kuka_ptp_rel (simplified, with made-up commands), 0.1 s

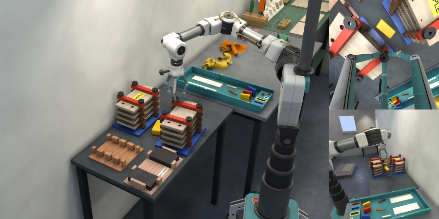R joints 107 34 -106 84 -77 84 -45, 577 -108 198, 0 0 -100, 5 -100 0, 26, tips 0 -20 199, 18 9 198, -16 9 199. Torso joints 353. Base. Camera 227 1748 1437, 18 -80 -57, -98 -22 0

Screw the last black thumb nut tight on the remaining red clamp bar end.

PTP_REL {A1 0.34, A2 -0.06, A3 -0.56, A4 0.09, A5 0.30, A6 -0.38, A7 12.24}
GRIP(11.1)
